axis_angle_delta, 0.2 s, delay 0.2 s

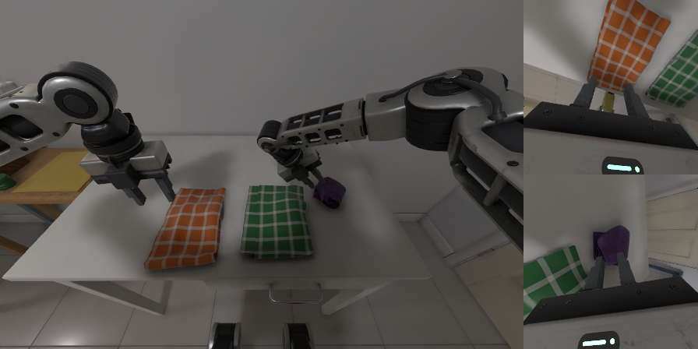R 479 -163 207, -1 -67 -74, -3 -74 67, 24. L 347 223 303, 0 0 -100, 16 -99 0, 49. Base. Head 0 45. Camera 121 0 594, 71 0 -71, 0 -100 0

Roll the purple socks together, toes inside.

right position: 0.0 0.2 0.2; rotation: -0.44 0.83 -0.33 0.3
left position: 0.0 0.0 0.0
base: 0.0 0.0 0.0
head: 0.1 -0.1
